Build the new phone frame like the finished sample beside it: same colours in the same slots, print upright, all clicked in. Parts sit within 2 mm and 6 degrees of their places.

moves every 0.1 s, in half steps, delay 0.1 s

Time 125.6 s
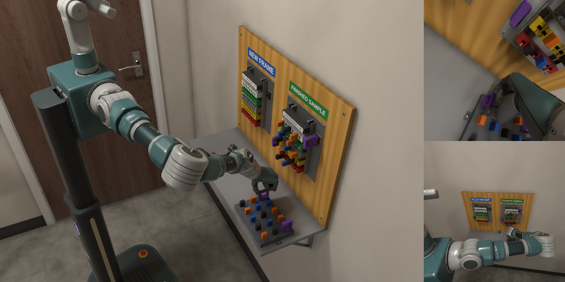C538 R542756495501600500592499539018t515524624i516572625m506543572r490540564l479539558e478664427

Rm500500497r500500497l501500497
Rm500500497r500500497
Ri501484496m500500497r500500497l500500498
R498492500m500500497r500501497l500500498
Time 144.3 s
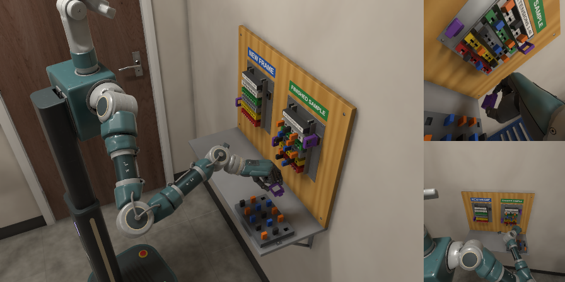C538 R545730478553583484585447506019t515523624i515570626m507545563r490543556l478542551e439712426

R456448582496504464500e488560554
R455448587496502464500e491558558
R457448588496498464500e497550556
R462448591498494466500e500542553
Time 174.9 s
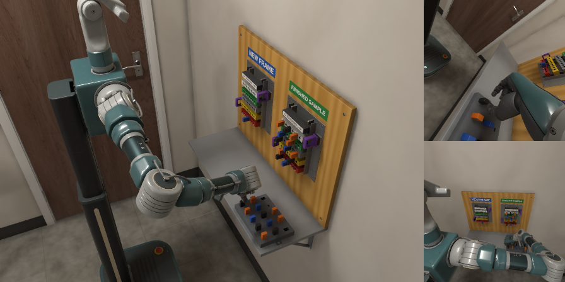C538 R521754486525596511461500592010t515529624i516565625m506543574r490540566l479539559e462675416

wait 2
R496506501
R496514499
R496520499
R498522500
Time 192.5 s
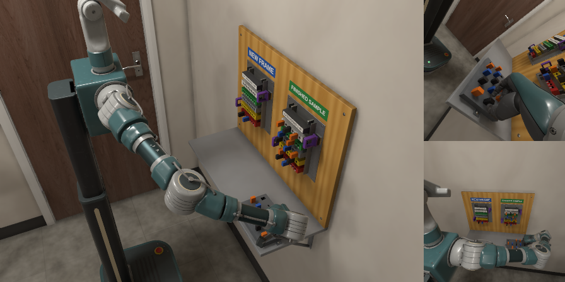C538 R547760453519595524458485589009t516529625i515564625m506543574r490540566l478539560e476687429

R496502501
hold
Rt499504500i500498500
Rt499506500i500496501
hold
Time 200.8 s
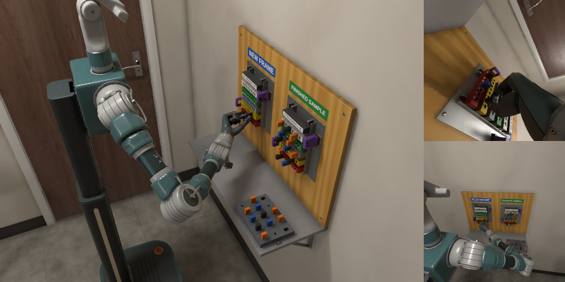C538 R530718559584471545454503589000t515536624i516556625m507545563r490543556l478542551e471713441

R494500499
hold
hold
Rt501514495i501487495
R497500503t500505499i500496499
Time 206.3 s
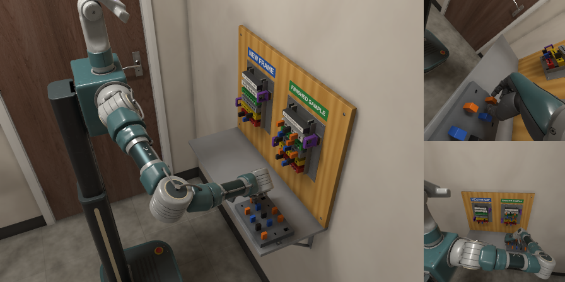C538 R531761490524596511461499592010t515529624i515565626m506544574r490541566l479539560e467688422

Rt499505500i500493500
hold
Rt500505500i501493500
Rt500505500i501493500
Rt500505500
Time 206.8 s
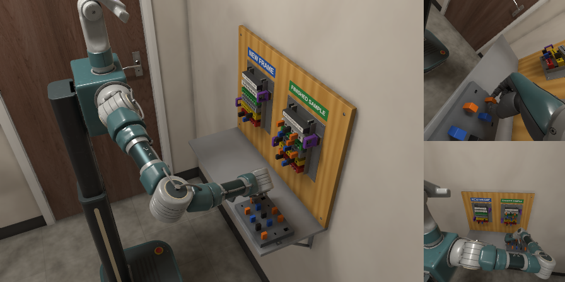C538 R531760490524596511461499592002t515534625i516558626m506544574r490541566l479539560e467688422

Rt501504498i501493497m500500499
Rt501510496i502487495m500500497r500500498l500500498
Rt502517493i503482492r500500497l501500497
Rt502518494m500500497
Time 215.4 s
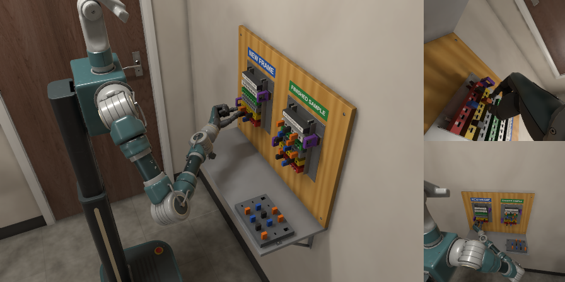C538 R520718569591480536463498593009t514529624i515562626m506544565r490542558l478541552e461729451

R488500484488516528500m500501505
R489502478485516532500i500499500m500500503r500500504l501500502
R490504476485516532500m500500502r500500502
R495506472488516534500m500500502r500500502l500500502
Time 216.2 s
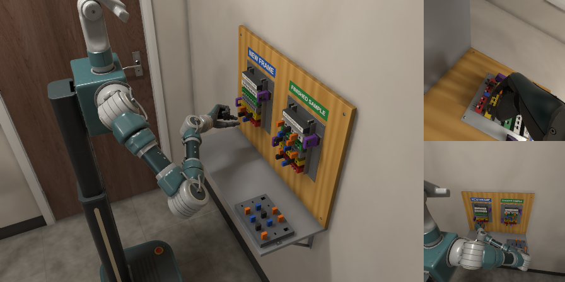C538 R519722556595528513485504599010t515529624i515565625m506543572r490541566l478539559e476713446

R515516449490514535500m500500502
R517520442490512535500l500500501
R518522436490510537500
R520522427491510539500
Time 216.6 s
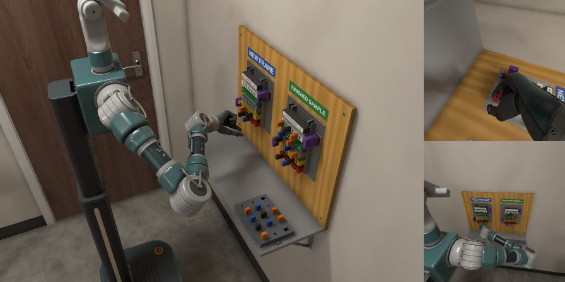C538 R522727544585552502492509599010t515529624i515565625m507543574r490541566l478539559e479704440

R522524421493508539500
R520526413493504539500
R520530405495502538500
R517530397497500538500
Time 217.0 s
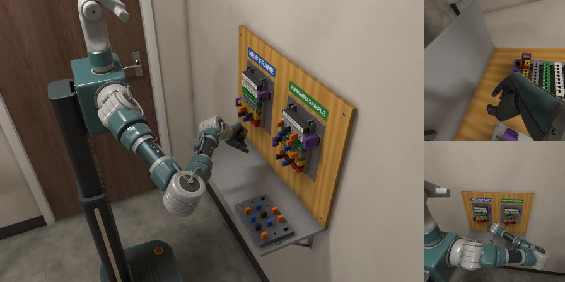C538 R527734526567574495493513599010t515529624i515564625m507543574r490541566l478539560e475690429

R514528394498498535500
R507528393500494533500
R502532395502490533500
R496534396503484530500
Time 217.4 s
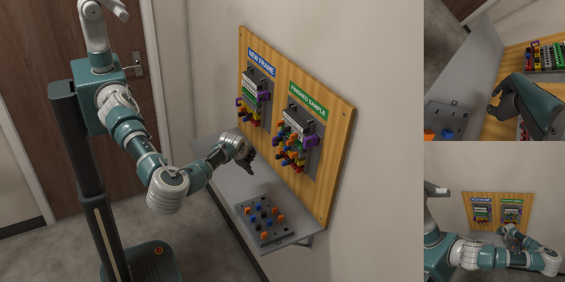C538 R529741503547588495487512599010t515529624i515564625m507543574r490541566l478539560e467676419

R490536398507478527500
R485536411508476523500
R482536432506476517500
R483530455505480511500
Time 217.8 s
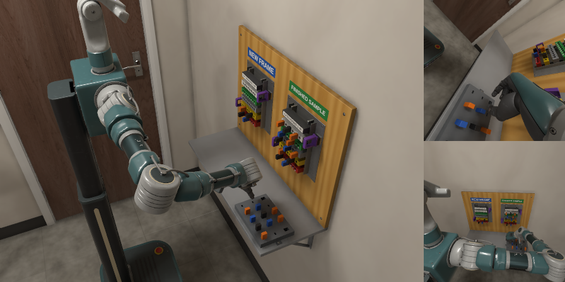C538 R527749482530595505471504596010t515529624i515564625m507543574r490541566l478539560e461670415

R487522472504486507500
R490514484503490505500
R492510494500494502500
R495504497498496500500
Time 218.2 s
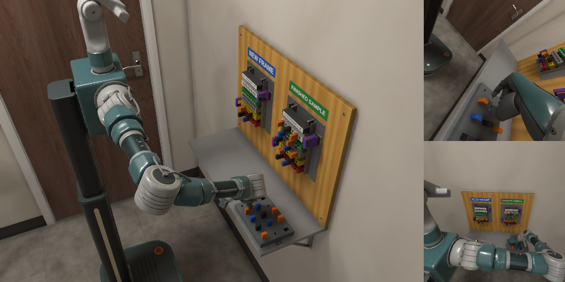C538 R525754477525596511462499592010t515529624i515564625m507543574r490541566l478539560e461672415

hold
R498498500500500500500
hold
hold
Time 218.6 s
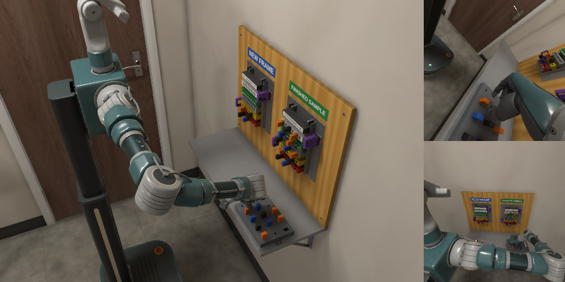C538 R525754476524596511461500592010t515529624i515564625m507543574r490541566l478539560e461672416

hold
R497508503
R497516503
R499522502
R499522502
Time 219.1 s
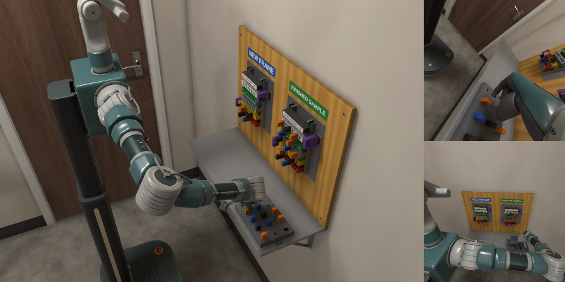C538 R525756476524596511461500592010t515529624i515564625m507543574r490541566l478539560e462673416

R497520503
R496516501
R496510501
hold
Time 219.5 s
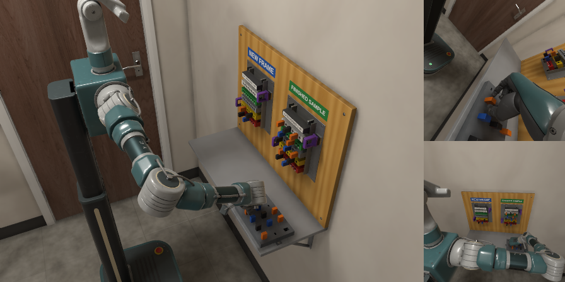C538 R525760476524596511461500592010t515529624i515564625m507543574r490541566l478539560e463675417

hold
R499498502t500503500i500498500
Rt500505500i500496500
Ri500495500
Rt500504500i500495500
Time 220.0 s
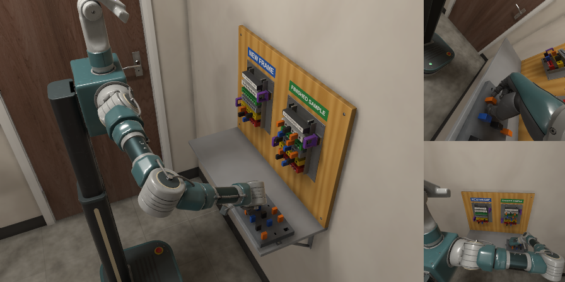C538 R525761476524596511461500592007t515531624i515563625m507543574r490541566l478539560e463675417

Rt500504500i500495500
Rt500504500i500495500
Rt500501500i500499500
Rt501507497i501493497m500500499r500500499l501500499
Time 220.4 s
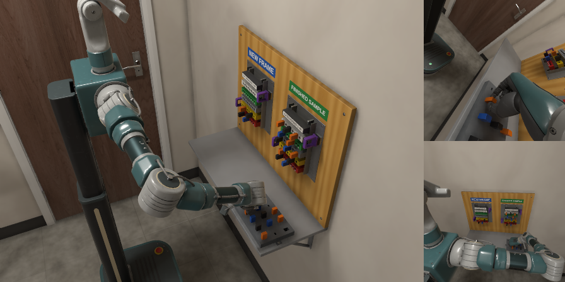C538 R525761476524596511461500592001t515535625i516558626m507543574r490541566l478539560e463675417

Rt502513495i503487494m500500497r500500497l501500497
Rt502517494i503483493
Rm500500497r500500497l501500497
Ri502485494m500500497r500500497l501500498
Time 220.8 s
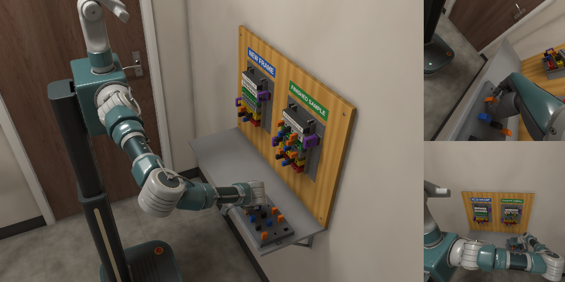C538 R525761476524596511461500592000t515536624i516557625m507544572r490541564l479539557e463675417

Rm500500497l500500498
Rm500500497r500500497l500500498
hold
R496496501m500500497r500500497l500501498
R496486501
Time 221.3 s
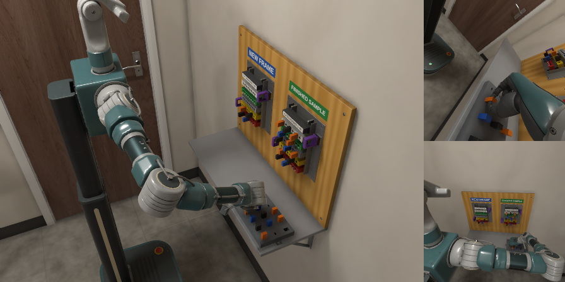C538 R525761476524596511461500592000t515536624i516557625m507544568r490540560l479539554e463675417

R497476503m500500497r500501497l500501498
R495468505499502494500
R494464508497504486500m500501498
R491462514494504477500m500501498r499501499l500501499
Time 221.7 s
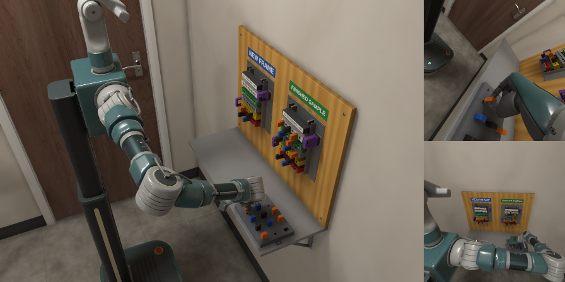C538 R525756477527596510462501592000t515536624i516557625m507544564r491541557l479541552e462673416

R493462520493504469500
R492460529491504463500
R494460534493502461500
R496460542497500462500
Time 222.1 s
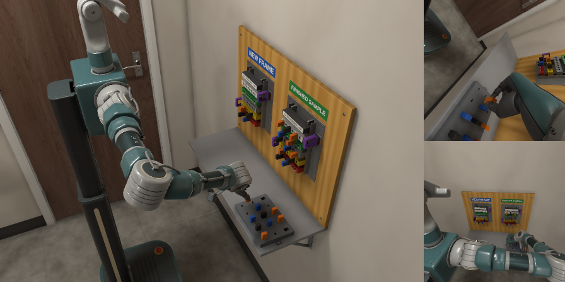C538 R524746482552585503467517593000t515536624i516557625m507545563r490542556l478542551e455662412

R497462546499498461500
R496462552501496463500
R495464557502496465500
R496466559504494466500
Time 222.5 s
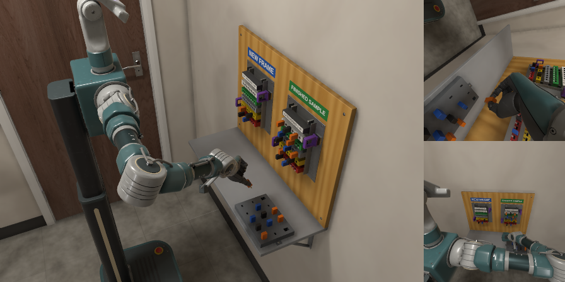C538 R525738492573568504471525592000t515536624i516557625m507545563r490542556l478542551e454660412

R496468561507494468500
R496468561507494470500
R494470561510492471500
R494470563511492471500
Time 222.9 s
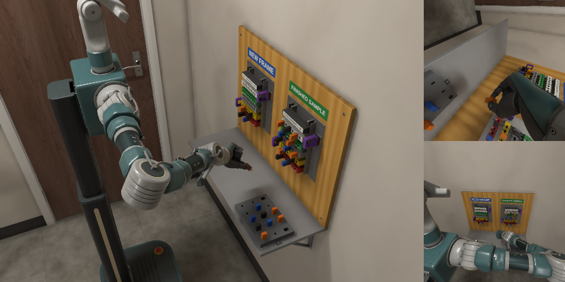C538 R525731504584553510472526592000t515536624i516557625m507545563r490542556l478542551e455663413

R494468569515492468500
R493464576516490465500
R494466578519488467500
R496466577521488466500e530550524
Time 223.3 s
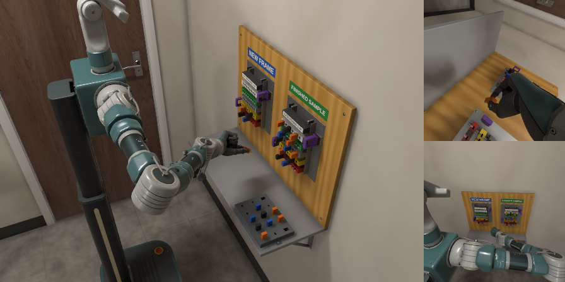C538 R524724519593530521472523593000t515536624i516557625m507545563r490542556l478542551e460671415

R495468575521490468500
R495468573524488470500
R496474569524488472500
R497478564524490470500
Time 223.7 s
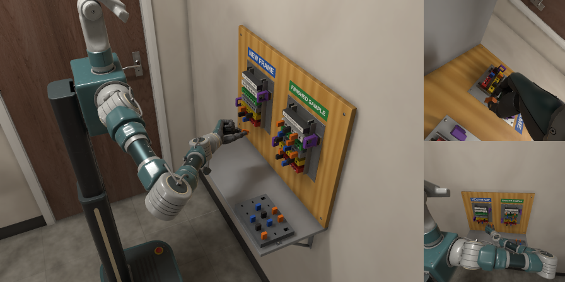C538 R524717534595505532468514594000t515536624i516557625m507545563r490542556l478542551e466683420

R499480558526490471500
R500482553525490474500
R501484547520492479500
R504486542515494484500
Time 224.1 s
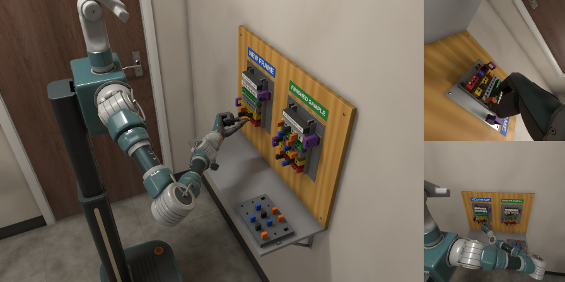C538 R524712546591481537463503593000t515536624i516557625m507545563r490542556l478542551e468699428

R506490535508496492500
R507490529
R507492519500500498500
R505496511
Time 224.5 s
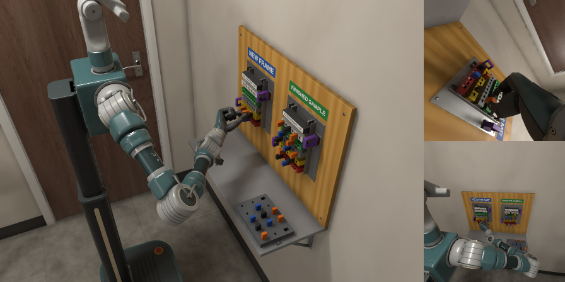C538 R526710553589475537461500592000t515536624i516557625m507545563r490542556l478542551e470707434

hold
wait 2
Rt503516494r500501499
hold
hold
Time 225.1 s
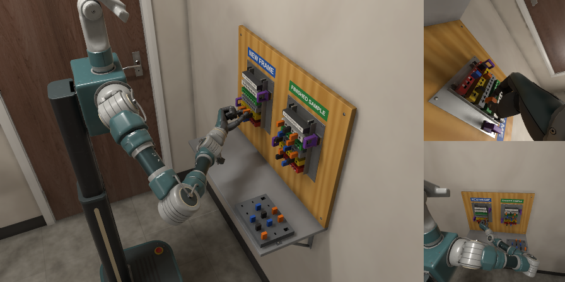C538 R527710554589474537462501592000t515536624i516557625m507545563r490542556l478542551e471707435

R499498504502498500500
R503498505506496499500
R506498507504496499500
R503498505502496500500
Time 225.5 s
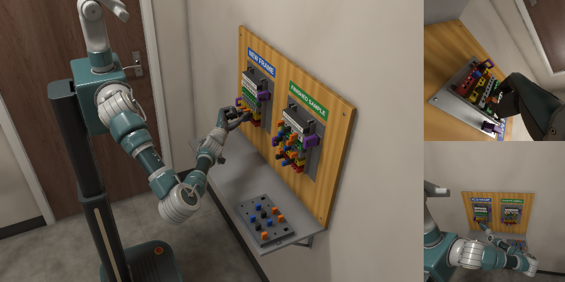C538 R528710554588473538460499592000t515536624i516557625m507545563r490543556l478542551e471708436

R503498505
R503498505
R503498505
R505498505
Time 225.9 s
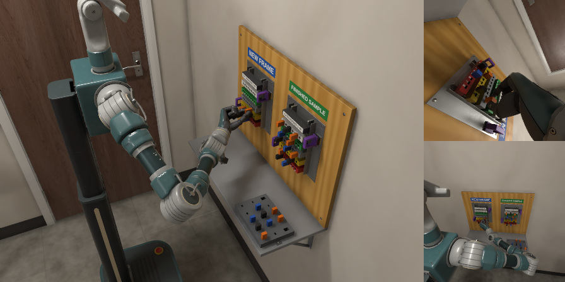C538 R529710555588473539459498591000t515536624i516557625m507545563r490543556l478542551e472707436

hold
hold
hold
R499500504
R503500505
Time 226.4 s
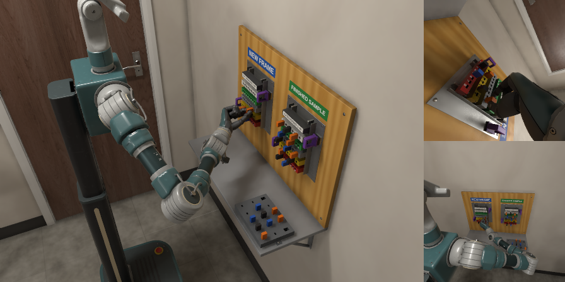C538 R530710555588473539459498591000t515536624i516557625m507545563r490543556l478542551e472708437

R508498506
R508496506
R510496506
R512496507
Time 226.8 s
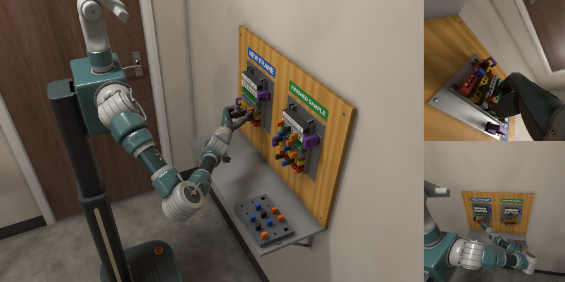C538 R532709556588473540459498591000t515536624i516557625m507545563r490543556l478542551e473708438

R512498507
R510498506
R503498503
R498498500
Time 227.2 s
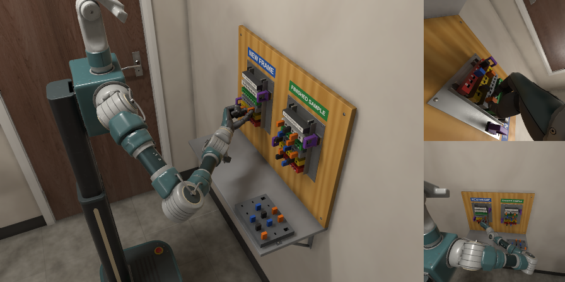C538 R532710556588473540458498591000t515536624i516556625m507545563r490543556l478542551e474708438

R494500501
R492500500
hold
hold
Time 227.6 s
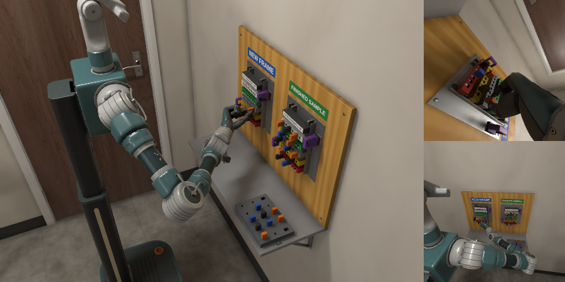C538 R532710556588473539459498591000t515536624i516556625m507545563r490543556l478542551e473708438

Rt503512496i502489496
R497500503t501504499i501496499
Rt500499500i500501500
R494500501t500499500i500501500
R485498495t500499500i499502500
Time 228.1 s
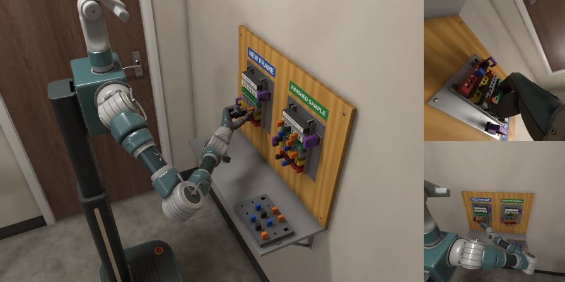C538 R531710556588473539459498591002t515534624i516558625m507545563r490543556l478542551e473708438

R472498486t500498500i499502500
R462504468t500497500i499503500
R461512450497502503500i500503500m500500501r500500501
R470516441486506510500t500498500i499503500m500500502r500499502l500499501
